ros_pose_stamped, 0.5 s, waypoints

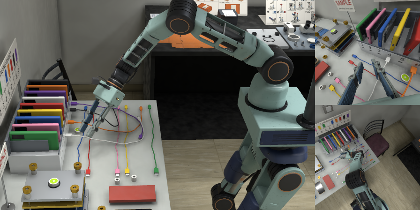R 667 -44 104, 52 47 -71, 67 -74 1, 32. Base. Camera 532 1285 1041, -8 -84 -53, -100 7 4
pose: {position: {x: 0.6674, y: -0.0438, z: 0.1039}, orientation: {x: -0.863, y: -0.335, z: -0.354, w: 0.133}}
gripper: {position: 0.0322}
base: {forward: 0.0000, left: 0.0000, turn_left: 0.000}

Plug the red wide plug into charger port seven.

pose: {position: {x: 0.6651, y: -0.0034, z: 0.1054}, orientation: {x: -0.736, y: -0.564, z: -0.301, w: 0.224}}
base: {forward: 0.0000, left: -0.0001, turn_left: 0.000}
